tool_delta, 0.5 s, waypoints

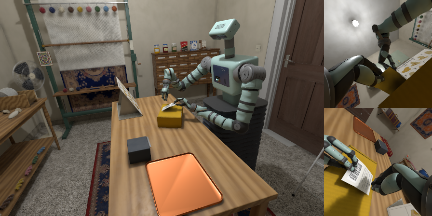R 4 425 1164, 0 100 0, -49 0 -87, 0, tips 12 33 104, 18 40 105, 3 40 105. L 71 446 1126, -97 21 14, 21 98 -3, 0, tips 13 -35 104, 18 -43 105, 4 -45 105. Base. Camera 576, -2 39 92, 100 6 0

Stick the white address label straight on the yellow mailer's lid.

R517529542499500500500t500504499i500501500m500500499 L500523494500500500500t501490496i499509496m499503498 B500500500
